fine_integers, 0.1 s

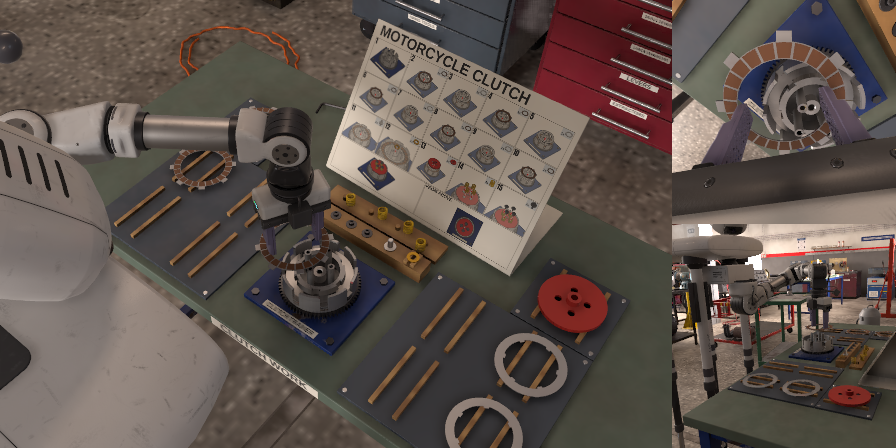R 591 45 107, 0 0 -100, 88 -48 0, 67. Base. Camera 34 -474 1026, 51 40 -76, 62 -79 0
59072,4548,10702,-26980,-16070,-95,6732,0,0,0

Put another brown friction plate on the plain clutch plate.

59571,1179,10502,-27325,-15478,-95,6977,-3,-13,0
